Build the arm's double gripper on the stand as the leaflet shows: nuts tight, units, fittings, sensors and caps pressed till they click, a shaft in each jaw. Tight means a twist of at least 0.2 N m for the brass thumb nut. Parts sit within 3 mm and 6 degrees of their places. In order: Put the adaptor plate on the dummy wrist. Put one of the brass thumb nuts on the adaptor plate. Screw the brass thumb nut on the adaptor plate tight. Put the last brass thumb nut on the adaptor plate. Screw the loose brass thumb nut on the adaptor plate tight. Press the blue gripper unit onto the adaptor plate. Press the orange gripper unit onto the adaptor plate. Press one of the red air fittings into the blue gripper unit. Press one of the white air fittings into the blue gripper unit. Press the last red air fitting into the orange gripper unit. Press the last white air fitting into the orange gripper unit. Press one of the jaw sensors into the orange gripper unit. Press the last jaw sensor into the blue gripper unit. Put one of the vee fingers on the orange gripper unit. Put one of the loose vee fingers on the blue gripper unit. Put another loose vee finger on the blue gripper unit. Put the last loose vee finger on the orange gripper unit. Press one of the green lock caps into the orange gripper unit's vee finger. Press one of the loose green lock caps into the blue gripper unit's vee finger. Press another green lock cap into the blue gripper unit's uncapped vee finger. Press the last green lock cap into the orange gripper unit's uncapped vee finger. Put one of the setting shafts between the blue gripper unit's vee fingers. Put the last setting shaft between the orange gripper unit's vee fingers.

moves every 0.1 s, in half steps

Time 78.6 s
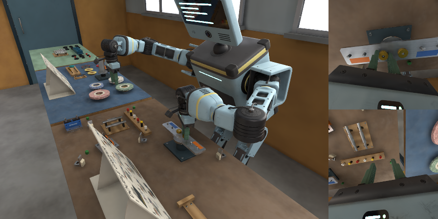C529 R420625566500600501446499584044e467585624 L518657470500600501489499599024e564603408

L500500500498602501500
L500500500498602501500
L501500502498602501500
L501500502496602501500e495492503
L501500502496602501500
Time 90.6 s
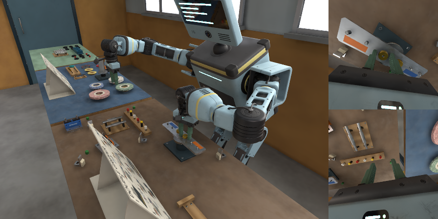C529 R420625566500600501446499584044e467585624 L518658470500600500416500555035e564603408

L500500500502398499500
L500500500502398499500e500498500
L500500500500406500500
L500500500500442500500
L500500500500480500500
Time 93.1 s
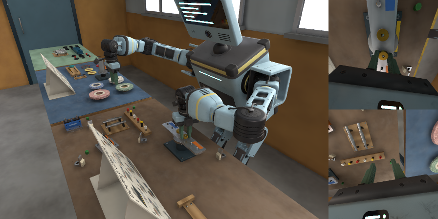C529 R420625566500600501446499584044e467585624 L518658470501600501598499519024e564603408

L501500502498608501500e498494501
L501500502498608501500
L501500502498608501500
L501500502498608501500
L501500502500608500500e500496500
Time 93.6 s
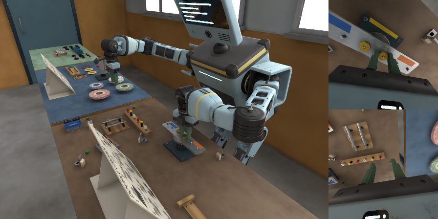C529 R420624566500600501446499584044e467585624 L518658470500600500569500427025e564603409

L500500500500610500500
L500500500500610500500
L500500500498608501500
L500500500498602501500
L501500502500564500500
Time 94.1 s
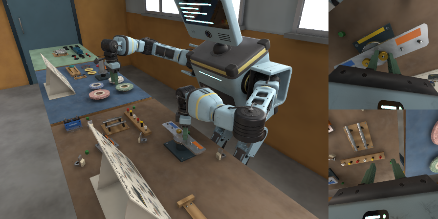C529 R420624566500600501446499584044e467585624 L518658470500600500480500402025e564603408

L499500502500524500500
Le498492501
hold
hold
L501500502500526500500
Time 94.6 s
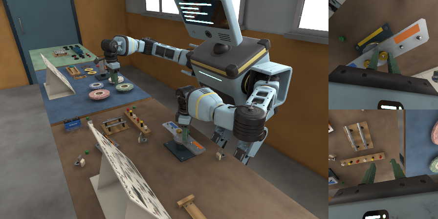C529 R420624565500600501446499584044e467585624 L518658470500600500474500404024e564602408

L501500502500554500500
L501500502500566500500
L501500502500562500500
L501500502500538500500
hold
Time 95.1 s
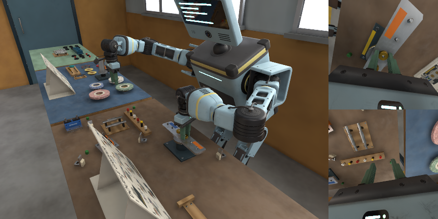C529 R420624566500600501446499584044e467585624 L518658470500600500434500425025e564603408

hold
L500500500500502500519
hold
hold
L500500500
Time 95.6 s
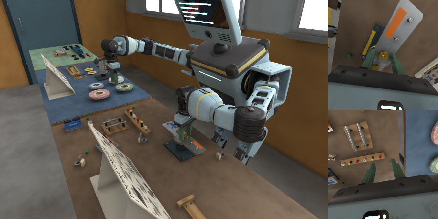C529 R420624566500600501446499584044e467585624 L518658470500600500434500425044e564603408

L500496500
L502478499
L502458499500498500500
L501442496500486500500
L502432491499472498500e506456498
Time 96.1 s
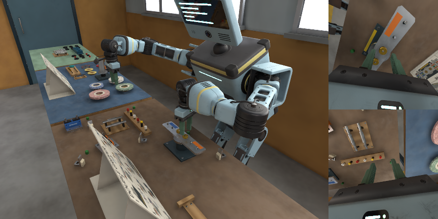C529 R420624566500600501446499584044e467585624 L519648469500600500439500421044e565599408

L505428480500466500500e519454493
L508430469500464500500e530460488
L511436458500464500500
L515444448499466498500
L517454440500466500500
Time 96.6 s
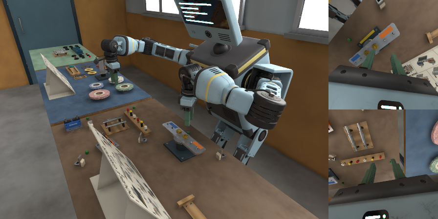C529 R420624566500600501446499584044e467585624 L522630459500600500468500405044e573588405

L520464435500464500500
L521472430500464500500
L521480426500466500500e562492483
L521486424499466498500
L521490426499466498500
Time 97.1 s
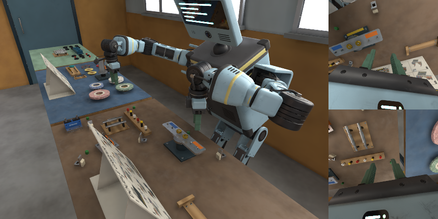C529 R420624566500600501446499584044e467585624 L528624439500600500502500400044e590587400

L523494425500466500500
L523500423498466501500
L521502430498468501500
L517504441500472500500
L511504458500480500500
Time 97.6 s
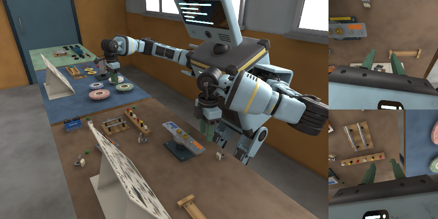C529 R420624566500600501446499584044e467585624 L533624421500600501531501405044e603590398

L507504473499488498500
L503502487499494498500
hold
L500500500
hold
B500499501
B503496507
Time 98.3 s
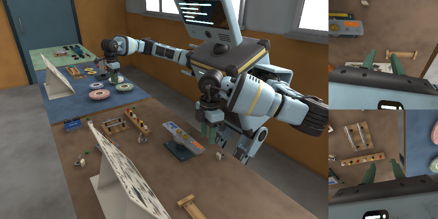C529 R420624565500600501446499584044e466585624 L534625419501600500534500406044e605591398

B508490519
B514482532
B519476543
B523472551
B525470556
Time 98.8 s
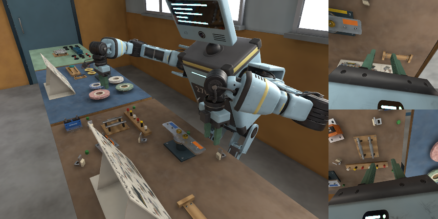C529 R406624548500600501435499576044e445585612 L538624417500600500546500411044e611591406

B525469558
B524471555
B521474549
B517479540
B512485529
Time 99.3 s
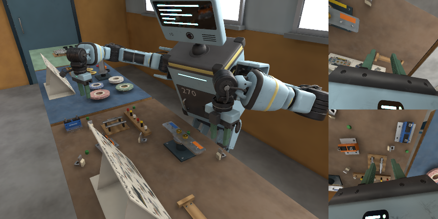C529 R389625519500600501422499562044e415585589 L545624416500600500562500422044e618591419

B506492515
hold
hold
hold
hold
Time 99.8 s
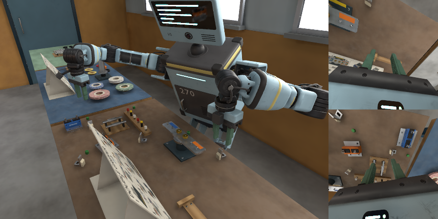C529 R388624515499600501420499560044e412585586 L546624416500600500564500424044e619591421

hold
hold
hold
R486510510500504500516
R466524520500510500500
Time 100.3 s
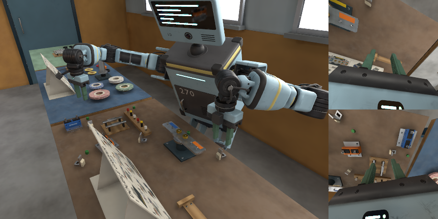C529 R387625515499600501421499561045e412586586 L546624416500600500564500424044e619591421

R446538531500516500500
R436546538500518500500
R430554542500520500500
R430556542500522500500
R434560539500522500500
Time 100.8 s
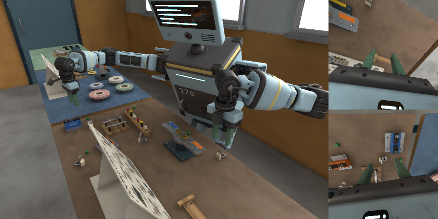C529 R370638525500600501433499574060e411592589 L546624416500600500564500424044e619591421

R437564536501520502500
R450564530501518502500
R464560522501516502500
R480548512498510501500
R494532502498504501500
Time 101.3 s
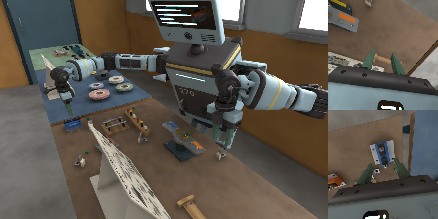C529 R358654532500600501445499583060e410598588 L546624416500600500564500424044e619591421

R500516500
Re500492500
R500500500
hold
hold
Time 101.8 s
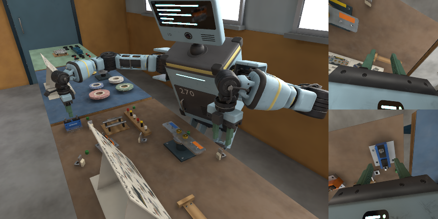C529 R358656532500600501445499584060e410597588 L546624416500600500564500424044e619591421

hold
R500522500500502500500
R500546500
R500560500
R500564500
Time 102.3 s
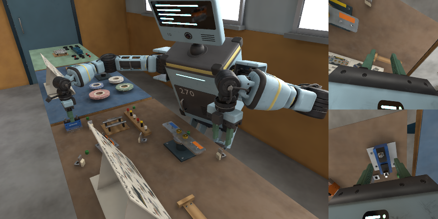C529 R358667532500600501446499584060e410600587 L546624416500600500564500424044e619591421

R500552500
R500534500
R500516500
hold
hold
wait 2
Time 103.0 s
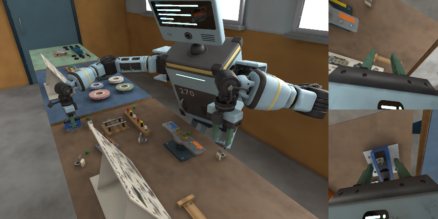C529 R358673532500600501446499584060e410603586 L546624416500600500564500424044e619591421

R500500500500500500460
R500500500500500500460
R500500500500500500460
R500500500500500500460
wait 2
R499488498 L500500500500496500500
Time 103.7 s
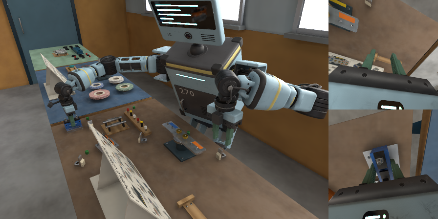C529 R358673532500600501446499584040e410603586 L546624416500600500564500424044e619591421

R501466498500496500500 L500500500500488500500
R512438491500488500500 L500500500500480500500
R531418477500478500500 L502500499500472500500
R550418464500472500500 L502500499500466500500
R565430456500472500500 L502500499501464502500
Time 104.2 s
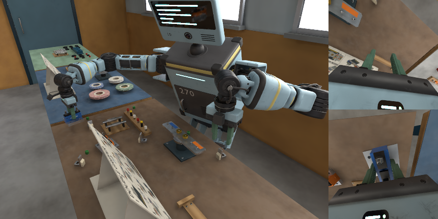C529 R364657528500600501434499575040e411598588 L546624416501600500579500439044e619591421

R576444453500470500500 L500500500501464502500
R584454450500470500500e502476499 L500500500500464500500
R589462453500470500500 L500500500500464500500
R591466455499470498500 L500500500500464500500
R594470456499470498500 L501500502500466500500e504492501
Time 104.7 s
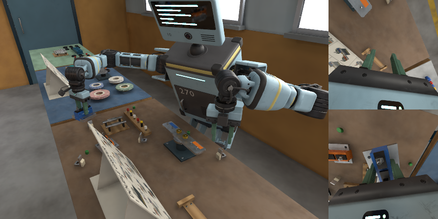C529 R387646515499600500416499554040e411593588 L546624416500600501595500470044e619591421

R597474459502470499500 L501500502500466500500
R598478463502470499500 L502500499500464500500
R600482465499470498500 L502502499500464500500
R601482469499472498500 L500500500500464500500
R602484472500472500500e500484469 L500500500501464502500
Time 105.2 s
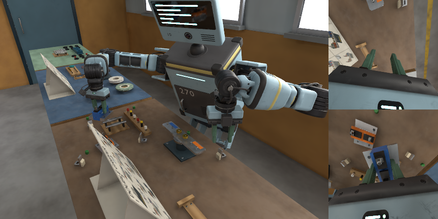C529 R414640505499600501404499528040e411590582 L546625416500600501600500503044e620590421

R601488475500470500500e502478462 L500500500501466502500
R604490478499470498500 L500500500500466500500
R605490482499470498500 L500498500498464501500
R605494484500470500500 L500500500500464500500
R606494486500472500500 L500500500500466500500
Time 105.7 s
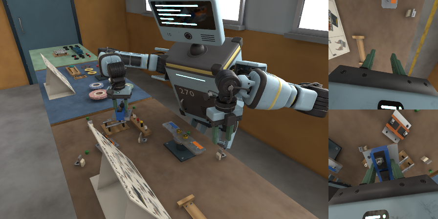C529 R442638500499600500400499500040e412586570 L546624416500600501593500537044e620590422

R605496490500472500500 L502500499500466500500e502494499
R604498495499470498500 L502500499500466500500
R605500499501470498500e519484431 L500500500500468500500
R606504502502470499500e523486425 L500502500500476500500
R605504505500470500500e529486424 L500500500500484500500
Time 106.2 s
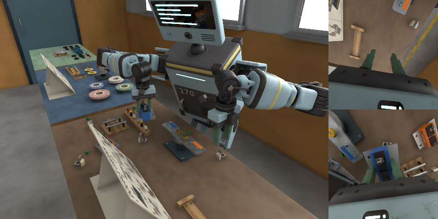C529 R471639499499600500404499472040e417582552 L546625416500600500578500562044e620589422

R604508509499472498500e534488425 L501500502500490500500
R599512513499472498500e538490426
R584516513500474500500e538496432 L500500500
R561518512500480500500e530500449
R537522507499488498500
